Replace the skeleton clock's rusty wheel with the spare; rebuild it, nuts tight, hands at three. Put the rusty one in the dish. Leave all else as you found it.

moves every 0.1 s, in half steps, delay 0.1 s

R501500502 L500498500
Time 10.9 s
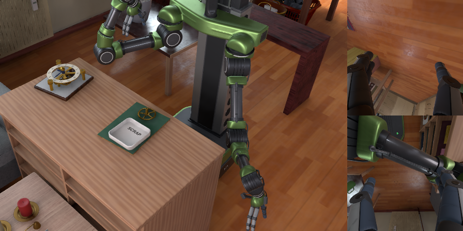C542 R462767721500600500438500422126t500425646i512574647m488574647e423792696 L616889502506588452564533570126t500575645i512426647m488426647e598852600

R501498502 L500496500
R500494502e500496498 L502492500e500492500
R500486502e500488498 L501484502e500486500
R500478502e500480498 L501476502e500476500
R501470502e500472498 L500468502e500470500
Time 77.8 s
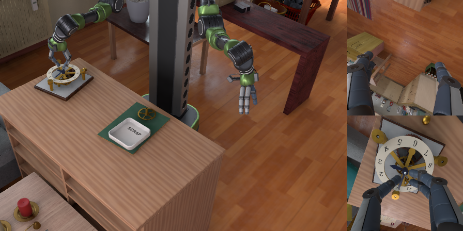C542 R374788661503600500600497494016t500483646i512516647m488516647e431738736 L591755550515588455549533581126t500575645i512426647m488426647e554718643

R497526505500502500500
R497534505
R497534503
R500528502
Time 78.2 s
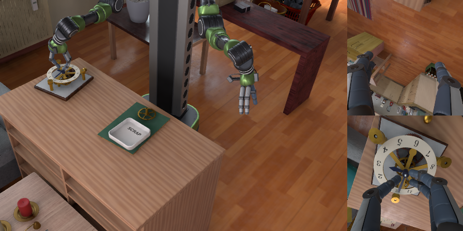C542 R373792661503600500600497493016t500483646i512516647m488516647e431738736 L591755550515588455549533581126t500575645i512426647m488426647e554718643

R500518502
R500510502
hold
hold
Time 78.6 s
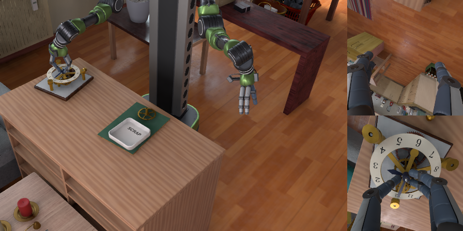C542 R373796661503600500600497493016t500483646i512516647m488516647e431738736 L591755550515588455549533581126t500575645i512426647m488426647e554718643

Rt500505500i500495500m500496500
Rm500495500
Rt500506500i500494500m500495500
Rt500506500i500494500m500494500
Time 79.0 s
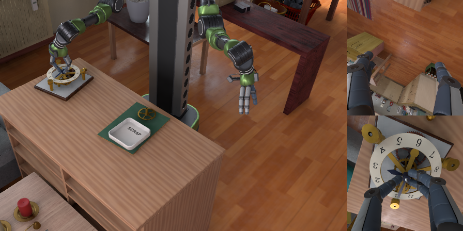C542 R373797661503600500600497493010t500486646i512513647m488513647e431738736 L591755550515588455549533581126t500575645i512426647m488426647e554718643

Rt500501499i500499499m500499499
Rt500504498i500496498m500497498
Rt500507496i500494497m500495497
Rt500510496i500493497m500493497
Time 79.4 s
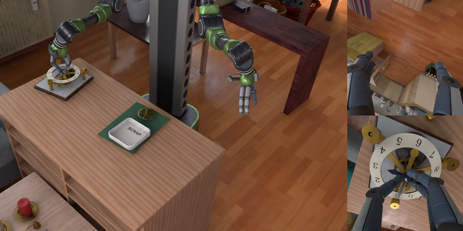C542 R373797661503600500600497493007t500487646i512512647m488512647e431738736 L591755550515588455549533581126t500575645i512426647m488426647e554718643

Rt500509496
hold
Rt500508497
Ri500493497
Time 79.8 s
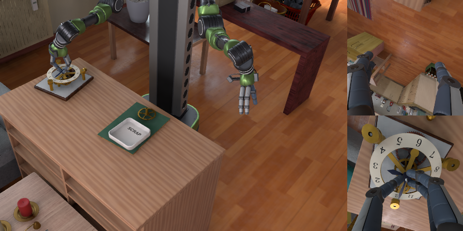C542 R373797661503600500600497493005t500489645i512511647m488511646e431738736 L591755550515588455549533581126t500575645i512426647m488426647e554718643

hold
hold
R500490502
R499480504
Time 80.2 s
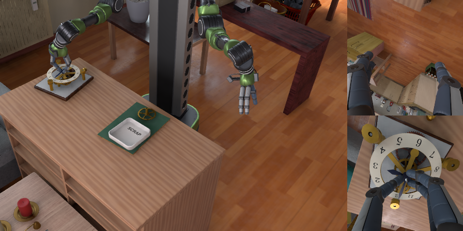C542 R373797661503600500600497493005t500489645i512511646m488511646e431738736 L591755550515588455549533581126t500575645i512426647m488426647e554718643

R500466502
R500460502
R503458495500498498500
R506464483500494498500
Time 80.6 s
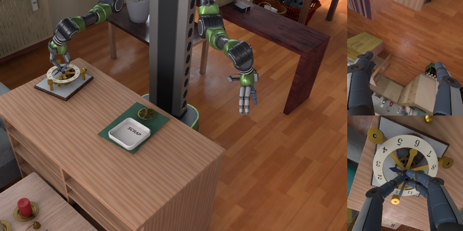C542 R373792661503600500600497493005t500489645i512511646m488511646e431738736 L591755550515588455549533581126t500575645i512426647m488426647e554718643

R516478458500486500500
R525496430500478500500
R532508405500472500500
R537516392500468500500
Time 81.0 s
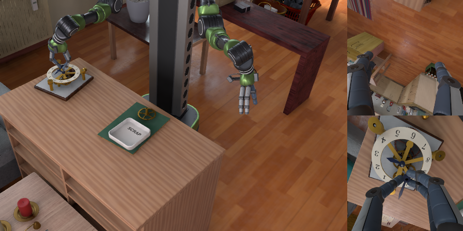C542 R376788654503600500600497500005t500489645i512511646m488511646e430737732 L591754550515588455549533581126t500575645i512426647m488426647e554718643

R539522386500466502500
R541528386498464501500
R540532390498466500500
R536538399498468500500
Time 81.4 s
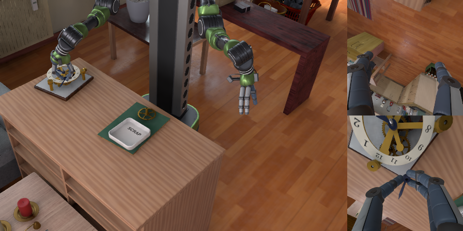C542 R383792633502600501598498521005t500489645i512511646m488511646e428733718 L591755550515588455549533581126t500575645i512426647m488426647e554718643

R526556424498476500500
R517576453498484501500
R509588479
R503584497
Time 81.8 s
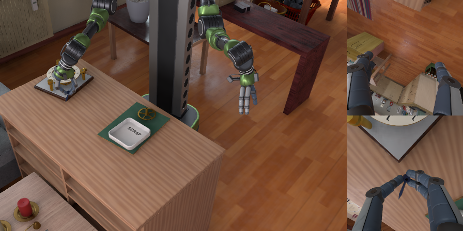C542 R388801618502600502593498536005t500489645i512511646m488511646e427726705 L591755550515588455549533581126t500575645i512426647m488426647e554718644

R500564502
R499542504498500500500t500506497i500495498m500495498
R499520504t500502499i500498499m500498499
Rt500499500i500501500m500501500
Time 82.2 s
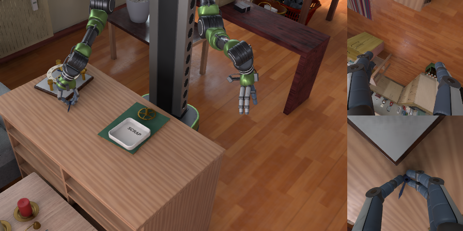C542 R389814617502600501593498537005t500489645i512511646m488511646e426721699 L591755550515588455549533581126t500575645i512426647m488426647e554718644

Rt500497501i500502500m500502500
Rt500496501i500503500m500503500
Rt500495500i500504500m500504500
Rt500494501
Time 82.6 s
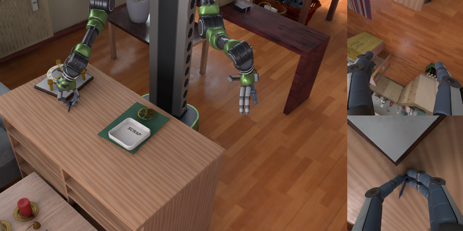C542 R389815617502600501593498538008t500488645i512513646m488514646e425721698 L591755550515588455549533581126t500575645i512426647m488426647e554718644

Rt500494501i500504500m500503500
Rt500494501m500503500
Rm500503500
Rt500495501m500501500
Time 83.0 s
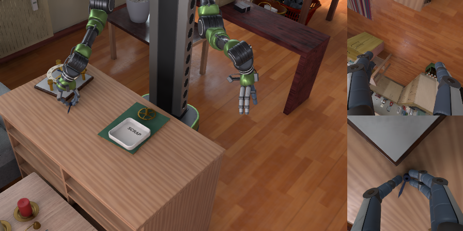C542 R389815617502600501593498538014t500485644i512517646m488516646e425721698 L591755550515588455549533581126t500575645i512426647m488426647e554718644

Rt500495502
Rt500498501
Rt500502500i500497500m500497500
R499498506t500506498i500494498m500495498
R499482506t500506498m500495498
R498462510t500506499i500495499m500496499
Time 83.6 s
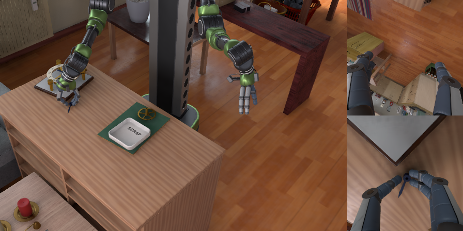C542 R389815617502600501593498538015t500484644i512516646m488516646e425721699 L591755550515588455549533581126t500575645i512426647m488426647e554718644

R491438529500500498500m500497500
R483424554501500494500m500497500
R474422576504500493500t500502500
R469426591504500493500t500501500i500498500m500498500
